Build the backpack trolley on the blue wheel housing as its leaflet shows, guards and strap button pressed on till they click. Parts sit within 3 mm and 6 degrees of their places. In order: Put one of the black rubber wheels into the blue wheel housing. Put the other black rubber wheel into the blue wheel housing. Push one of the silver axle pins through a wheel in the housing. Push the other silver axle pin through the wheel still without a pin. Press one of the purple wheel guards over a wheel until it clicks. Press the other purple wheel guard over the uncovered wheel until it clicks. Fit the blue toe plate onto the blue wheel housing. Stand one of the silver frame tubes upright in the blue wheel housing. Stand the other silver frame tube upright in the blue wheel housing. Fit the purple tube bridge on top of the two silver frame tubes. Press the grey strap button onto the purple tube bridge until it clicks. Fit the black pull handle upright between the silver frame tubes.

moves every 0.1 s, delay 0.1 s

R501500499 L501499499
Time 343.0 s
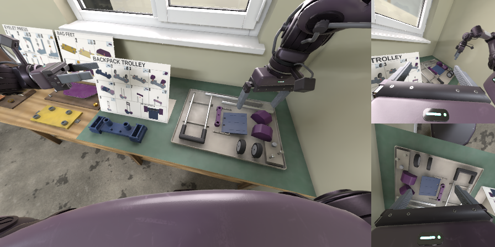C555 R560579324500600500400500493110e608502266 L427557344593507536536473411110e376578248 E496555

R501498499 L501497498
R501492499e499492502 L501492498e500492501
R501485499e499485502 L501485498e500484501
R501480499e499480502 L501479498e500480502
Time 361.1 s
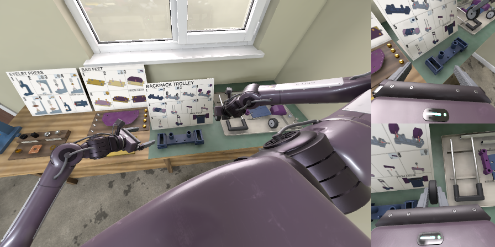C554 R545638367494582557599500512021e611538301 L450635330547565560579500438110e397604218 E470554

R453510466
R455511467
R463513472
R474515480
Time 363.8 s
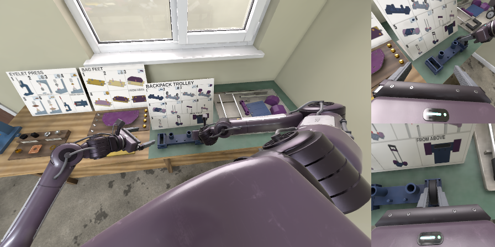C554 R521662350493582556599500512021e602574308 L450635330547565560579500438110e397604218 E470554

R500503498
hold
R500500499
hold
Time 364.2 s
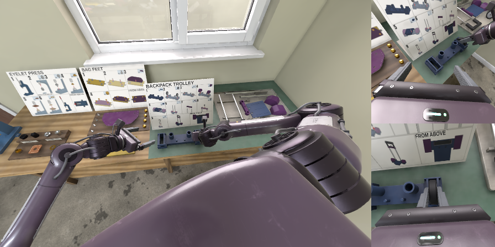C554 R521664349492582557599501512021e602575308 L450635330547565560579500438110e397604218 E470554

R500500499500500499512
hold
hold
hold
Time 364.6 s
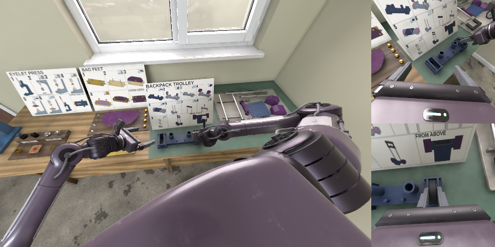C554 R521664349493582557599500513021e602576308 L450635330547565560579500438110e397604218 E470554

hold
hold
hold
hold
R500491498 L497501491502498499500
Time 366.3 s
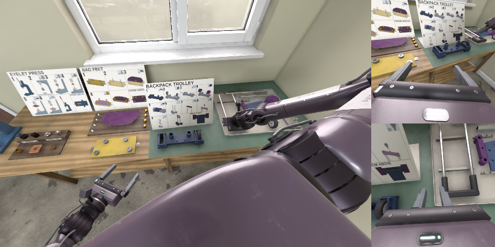C554 R566653367494582557599500512033e610536302 L433644290531535588594500467110e398582164 E470554

R561500511
R561499509500501500500 L500500499
R560499507
R560499505
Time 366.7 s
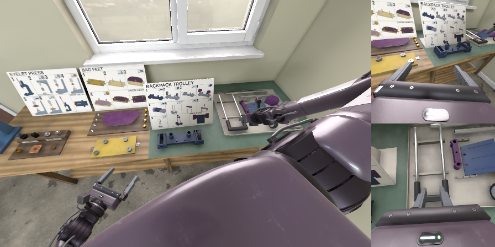C554 R593653372494582557599500511033e608528301 L432645288530533590595500468110e398581162 E470554

R561499503
R561500500
R561500497500501500500
R560499492
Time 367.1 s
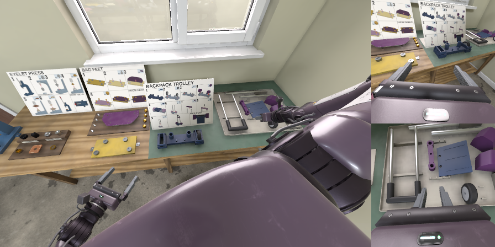C554 R620654373494582557599500511033e608529301 L432644288530533589595500468110e398581162 E470554

R557499488
R547500486
R535500486
R519500491501501500500
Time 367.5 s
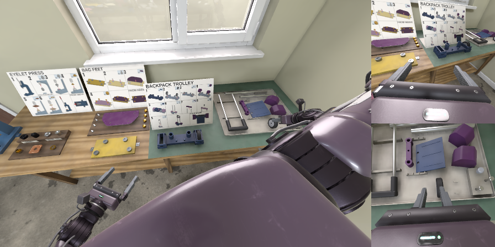C554 R643654368494582557599500510033e610535301 L432644288530533589595500468110e397581162 E470554

R506500497
hold
hold
hold
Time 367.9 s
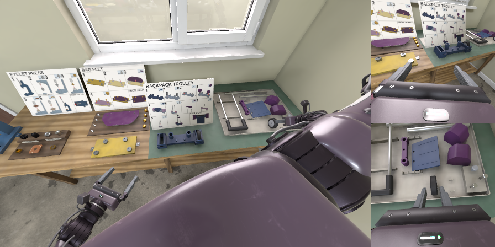C554 R646654367494582557600500510033e610538301 L432645288530533589595500468110e398581162 E470554

hold
R500505505
R500511510
R499515511
R499514511
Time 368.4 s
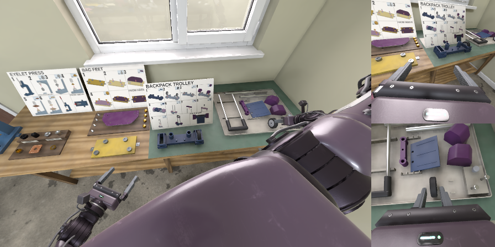C554 R646657370494582557600500510033e611541302 L432645288530533589595500468110e398581162 E470554

R499512509
R499509507
hold
R499500500
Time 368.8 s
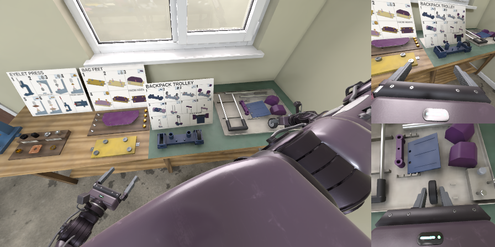C554 R646663374494582557600500510033e611548302 L432644288530533589595500468110e398581162 E470554

hold
R499499499500500500467
hold
hold
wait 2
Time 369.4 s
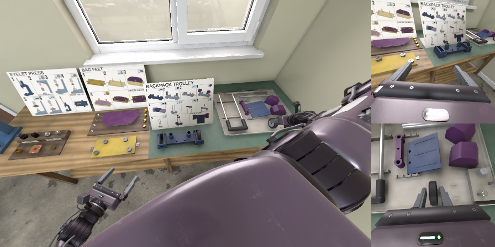C554 R646663374494582557600500509033e611549303 L432645288530533589595500468110e398581162 E470554

hold
hold
hold
R500491498
R498482499
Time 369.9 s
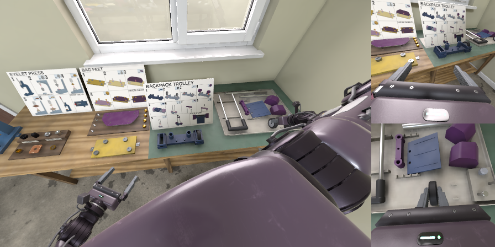C554 R646663374494582557600500509021e611549303 L432644288530533589595500468110e398581162 E470554

R490477501
R478477504
R462479507
R448483510
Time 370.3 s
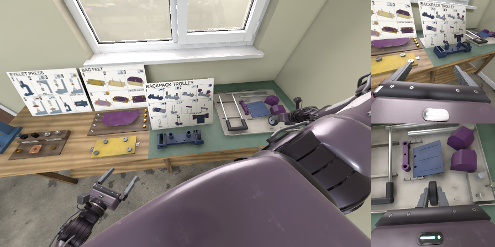C554 R641655375495582557600500509021e610539302 L432644288530533590595500468110e397581162 E470554

R441485511
R441485510e497482495
R441486508e498487495
R441486507500499500500e498492498
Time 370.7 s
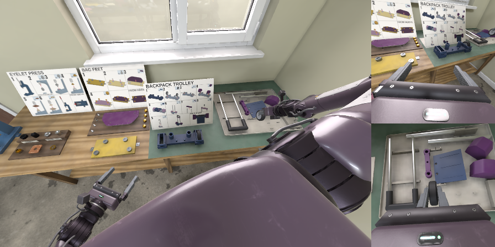C554 R617648380495582557600500509021e608528300 L432645288530533589595500468110e398581162 E470554

R440487506e499496499
R440487506
R440488505
R440488505
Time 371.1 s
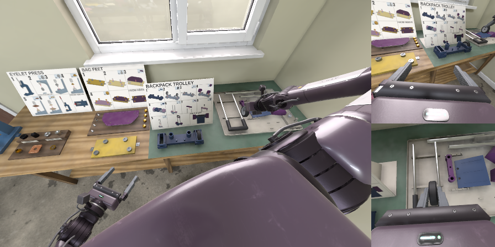C554 R591643383494582557599500510021e608526299 L432644288530533589595500468110e398581162 E470554

R440488504
R441488502
R440489501
R440490501500499500500
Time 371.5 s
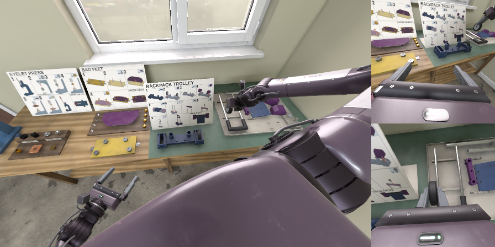C554 R564638385494582557599500510021e609534302 L432644288530533590595500468110e398581162 E470554

R440490500
R440491498
R440493495
R440494492
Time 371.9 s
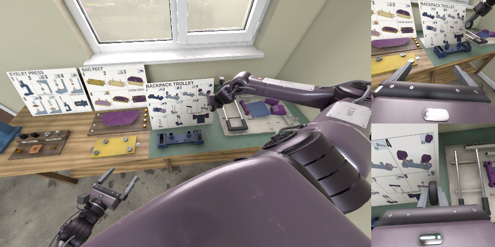C554 R538634386494582557599500511021e606561309 L432644288530533589595500468110e398581162 E470554

R440496488
R441498484e449535524
R443500480e451517526
R446501478500499500500e454499529
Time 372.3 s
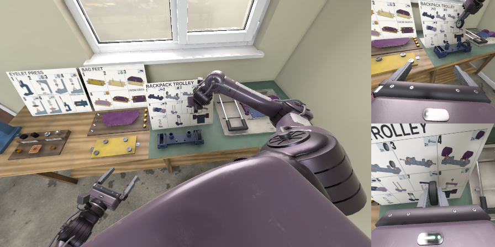C554 R512633381494582557599500511021e587584318 L432645288530533589595500468110e398581162 E470554

R454503476e461481530
R462505475e465469529
R465506472e462465526
R465509466e455465523
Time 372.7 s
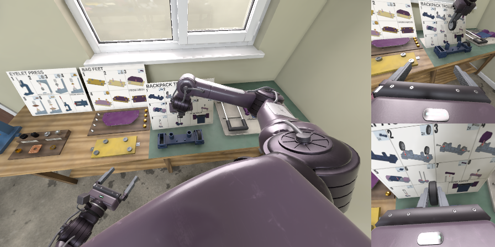C554 R491634371493582557599500512021e569577331 L432644287530533590595500468110e398581162 E470554

R464512461e445466518
R463515457e436469511
R464515457e434477502
R470516463e442485495
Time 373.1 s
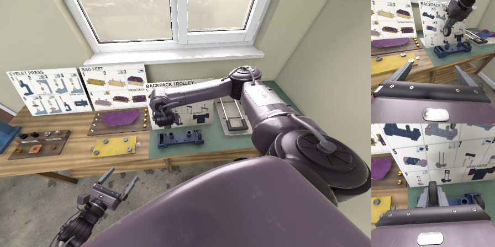C554 R474640355493582557599500512021e545563339 L432644287530533590595500468110e398581162 E470554

R478518472e455489493
R490517485e472492493
R498514495e487494497
R502508499e494495498
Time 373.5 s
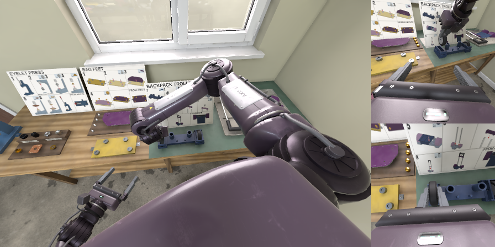C554 R464648344494582557599499512021e525558337 L433645288530533590595500468110e399581162 E470554

R501503499e496496499
Re497497499
hold
hold
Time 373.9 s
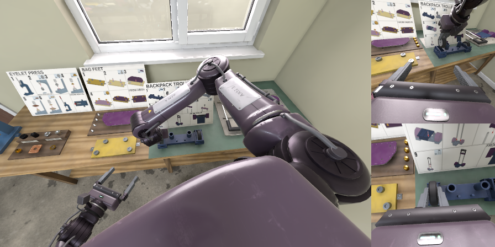C554 R464650343494582557599500512021e523555336 L433644287530533590595500468110e399581162 E470554

R502499500
R502500500
R502502501
R502505501500500501500
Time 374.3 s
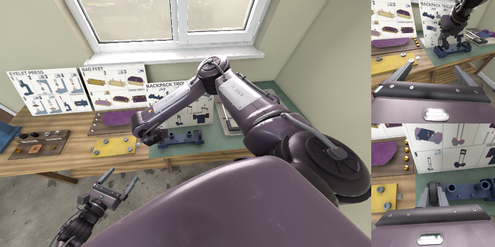C554 R464650343494582557599500512021e523555336 L433644287530533590595500468110e399581162 E470554

R501510501
R501513501
R501516500
R501518499
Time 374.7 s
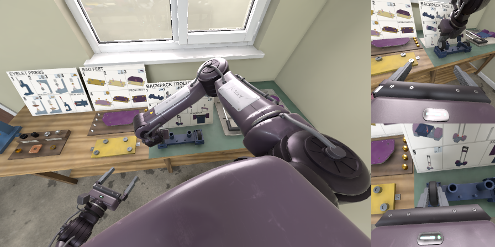C554 R464654344493582557599500512021e523558336 L433644287530533590595500468110e399581162 E470554

R501518499
R501516499
R501512500
R502507499
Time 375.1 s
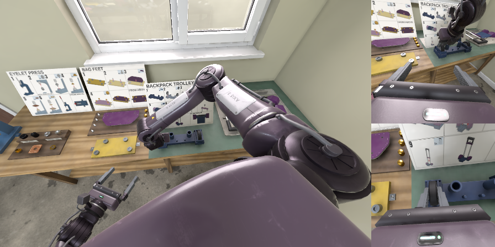C554 R464662344493582557599500512021e522562335 L433644287530533590595500468110e399581162 E470554

hold
R501500500
hold
hold
hold
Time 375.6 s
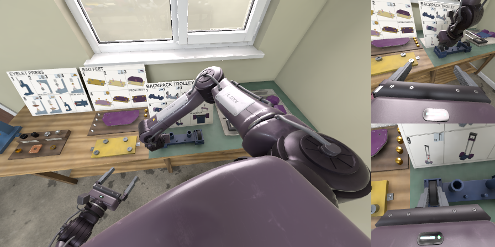C554 R464665344493582557599500512021e522563335 L433644288530533590595500468110e399581162 E470554

R501499500500500500512
hold
hold
hold
hold
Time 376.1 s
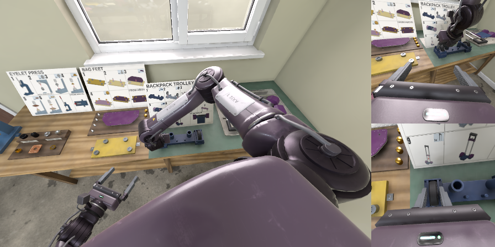C554 R464665344493582556599500512033e522563334 L433644288530533590595500468110e399581162 E470554

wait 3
R502500500
hold
R502500500
hold
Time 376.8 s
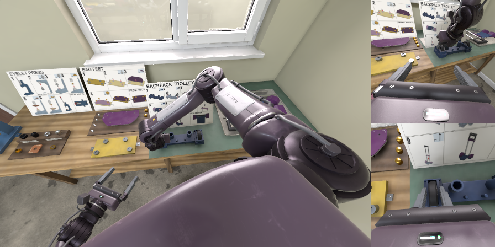C554 R464665344493582557599500512033e522563335 L433644287530533590595500468110e399581162 E470554

hold
R501498499 L501498500
R502491498 L503494505500501498500
R502483498500501501495 L505488511499503495500
R503476498 L508480518499505493500
R508473499500501500500 L511474524498507491500
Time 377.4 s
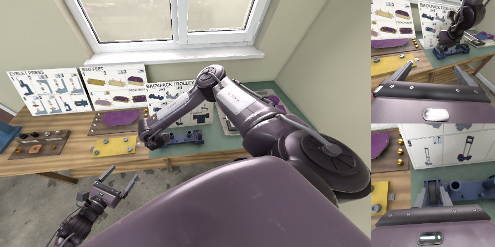C554 R464661344493582557599501511033e523562335 L433642290533532589594496466110e398581163 E470554

R527483507499506500500e520488508 L512471527497509491500
R546496516498510501500e536491510 L512470527496511492500
R556502521497512502500e548492510 L513471527495512495500
R559503520497513502500 L513471526494512497500
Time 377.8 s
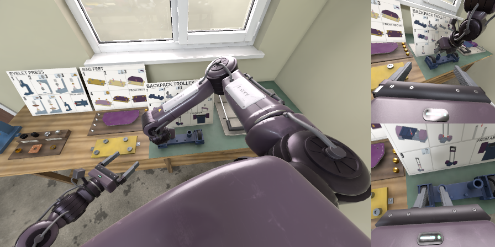C554 R475654347497583556600502503033e533556339 L438630302548530582587482455110e395587172 E470554

R560503518497513501500 L511472526494512500500
R560504517498513501500 L510473526493512502500
R560504515499513501500 L510473526492511505500
R560503514500513500500e545495491 L510473525491510509500
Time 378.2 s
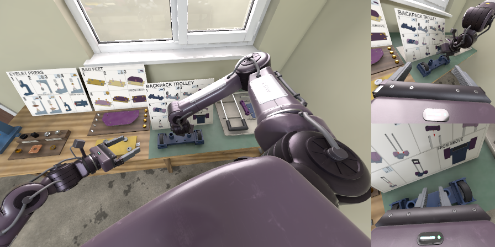C554 R501656355505585552598504483028e556554339 L442618313563537569578476442110e390594191 E470554

R561503513500513500500 L509474525491508512500
R560503512500513500500e549503481 L507475525491507515500
R561503511501513499500 L506475524491504517500
R562503510502512498500 L505475524491502518500e497460565
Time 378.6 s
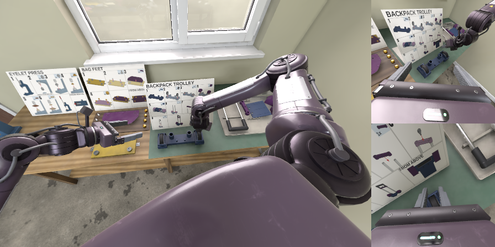C554 R527657361515586550593505464028e578554332 L446608325563556554574480435110e387590218 E470554

R561503509503512498500e540504473 L504477522492499520500e497449557
R562502508504512498500 L502479520494497520500e501445548
R563502507504511497500 L501483515496497515500e504455534
R560502507504510497500 L499488510498497510500e505468522
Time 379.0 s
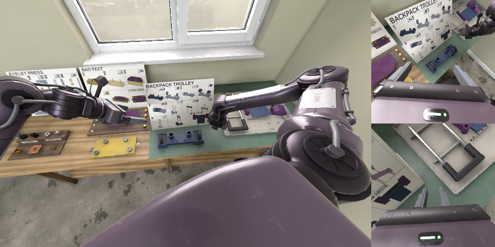C554 R555659365527583549585504447028e597555320 L448598335543578546578494437110e386570243 E470554

R560502505505510496500 L498494504499498505500e504483512
R560501505506509495500
R561501505506509494500
R562501504506508494500
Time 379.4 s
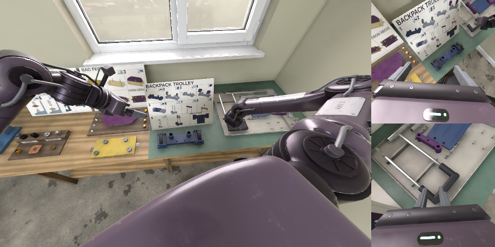C554 R581661369539578550576503435028e607554308 L447595338534583545580500440110e387562249 E470554

R562501503507507494500
R562501502507507493500
R561501501507506493500
R561501500507505492500
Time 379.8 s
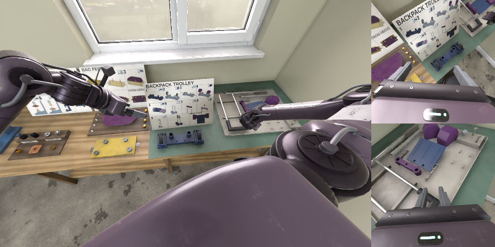C554 R609662371552568551568503427028e612553300 L447595338534583545580500440110e387562249 E470554

R561500499508504491500
R560500498508503491500
R560501496507502491500
R560500494507502490500
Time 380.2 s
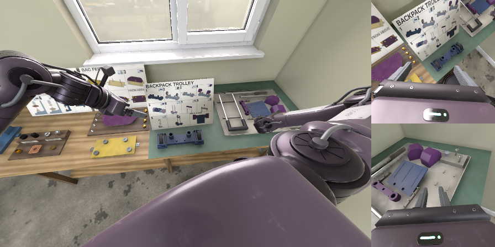C554 R637662371564555554563502423028e612553299 L447595338534582545580500440110e387562249 E470554

R559500491508501489500
R557500489507500489500e488521514
R547500490506500491500e490521509
R536500491504500493500e493522505
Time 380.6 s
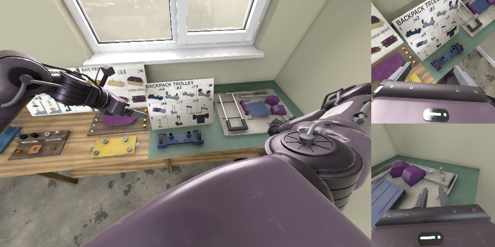C554 R663662368572538558562501422028e608558305 L447595338534582545580500440110e386562249 E470554

R519500494e495514504
R506501497501500499500e497508502
hold
hold
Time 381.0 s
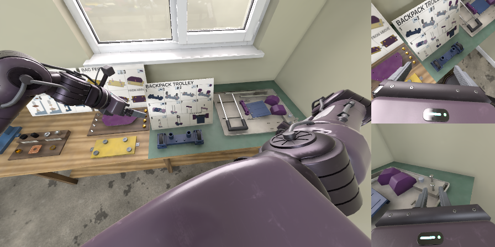C554 R673663367574531560563500422028e606564307 L447595338534582545580500440110e386562249 E470554

hold
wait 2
R499498499
R498497499
hold
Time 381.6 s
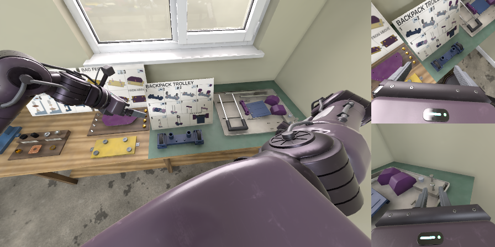C554 R673663366574531560563500422028e606564307 L447595338534582545580500440110e386562248 E470554

hold
R499499498
hold
R500499499
R505501504
R511504509
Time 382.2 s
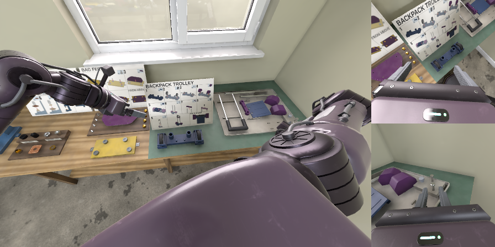C554 R673663366574531560563500422028e607563306 L447595338534582545580500440110e386562249 E470554

R514505510
R513505510 L500499499
R512504508
R509503506
